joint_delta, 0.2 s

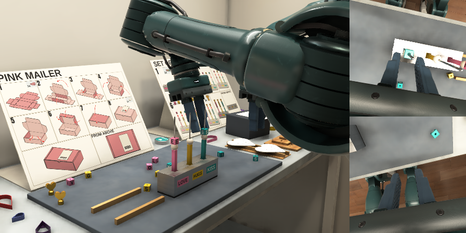R joints 125 45 -123 128 -74 71 73, 348 -172 136, -1 0 -100, -2 -100 0, 25. L joints 102 0 -105 67 125 -91 61, 434 -45 141, -34 1 -94, 2 100 0, 25. Torso joints 338. Base. Camera -101 686 370, 63 -75 -22, -76 -65 1

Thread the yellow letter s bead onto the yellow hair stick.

R539488541466578551454500 L493477496391491459427500 B500500500
